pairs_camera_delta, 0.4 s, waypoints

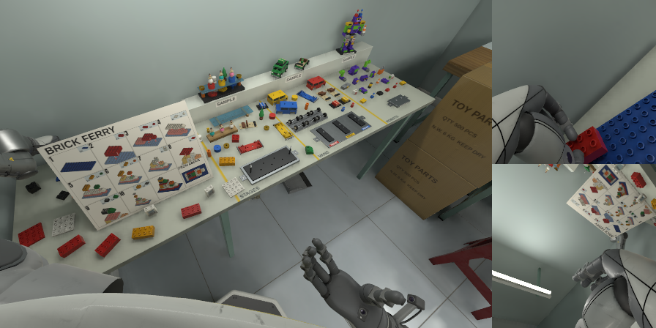R 166 164 338, -25 -72 -65, -75 -28 60, 104, tips 9 -10 133, 25 112 135, 7 113 135, -11 113 131. L -700 -19 838, 0 60 80, 33 76 -57, 6, tips 17 -35 122, 19 -65 124, 7 -47 73, -11 -45 65. Base. Camera 702, 0 -61 -80

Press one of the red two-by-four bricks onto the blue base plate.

R: position x=+0 y=+0 z=+0 thumb thumb_x=+0 thumb_y=+0 thumb_z=+0 index index_x=+0 index_y=+0 index_z=+0 middle middle_x=+0 middle_y=+0 middle_z=+0 ring ring_x=+0 ring_y=+0 ring_z=+0 | L: position x=-1 y=+7 z=+7 rotation rx=+0.8 ry=-0.9 rz=+0.2 grip=-6 thumb thumb_x=-1 thumb_y=-4 thumb_z=-2 index index_x=+0 index_y=+3 index_z=-1 middle middle_x=+0 middle_y=+0 middle_z=+1 ring ring_x=+0 ring_y=+0 ring_z=+0 | base forward=+0 left=+0 turn_left=+0.0
